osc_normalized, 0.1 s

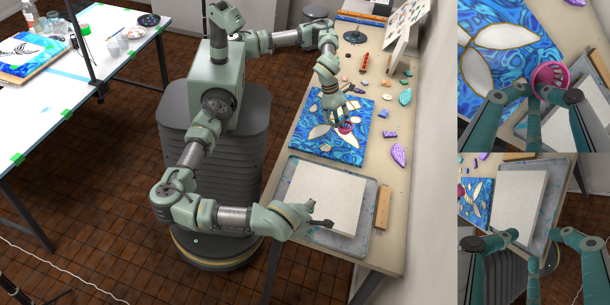R 348 -499 196, 36 54 -76, -43 -63 -65, 49, tips 0 -33 146, 28 16 146, -28 16 146. L 485 -6 145, 36 -13 -93, 83 -40 38, 0, tips 0 10 146, 7 -4 145, -7 -3 146. Base. Camera 213 -1077 1074, -10 68 -73, 99 14 0

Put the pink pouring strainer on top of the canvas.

[0.000, 0.000, 0.000, 0.000, 0.000, 0.000, 0.31, 0.000, 0.000, 0.000, 0.000, 0.000, 0.000, 0.000, 0.000, 0.000, -0.030, -0.144, 0.001, -0.004, 0.011, -0.108, 1.00, 0.000, 0.000, 0.000, 0.000, 0.000, 0.000, 0.000, 0.000, 0.000, 0.000, 0.000, 0.000]
